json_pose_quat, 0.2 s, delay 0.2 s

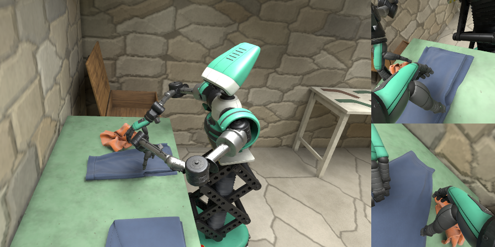R 481 -126 896, 0 0 -100, 100 6 0, 88, tips 15 -5 125, 21 98 125, 4 98 125, -12 99 122, -28 99 105. L 435 55 877, 0 -2 -100, 44 90 -1, 89, tips 15 5 124, 21 -99 125, 4 -99 125, -13 -99 122, -27 -99 105. Base. Camera 554 1232 1750, -21 -86 -47, -98 18 11
{"right": {"position": [0.481, -0.126, 0.896], "rotation": [0.002, -0.684, -0.729, 0.001], "gripper": 0.088, "thumb": [0.015, -0.005, 0.125], "index": [0.021, 0.098, 0.125], "middle": [0.004, 0.098, 0.125], "ring": [-0.012, 0.099, 0.122], "little": [-0.028, 0.099, 0.105]}, "left": {"position": [0.435, 0.055, 0.877], "rotation": [0.003, 0.224, 0.975, -0.008], "gripper": 0.089, "thumb": [0.015, 0.005, 0.124], "index": [0.021, -0.099, 0.125], "middle": [0.004, -0.099, 0.125], "ring": [-0.013, -0.099, 0.122], "little": [-0.027, -0.099, 0.105]}, "base": [0.000, 0.000, 0.000]}

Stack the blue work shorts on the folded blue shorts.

{"right": {"little": [-0.027, 0.100, 0.105]}, "left": {"position": [0.449, 0.054, 0.877], "rotation": [0.000, 0.365, 0.931, -0.004], "index": [0.021, -0.098, 0.125], "middle": [0.004, -0.098, 0.125]}}
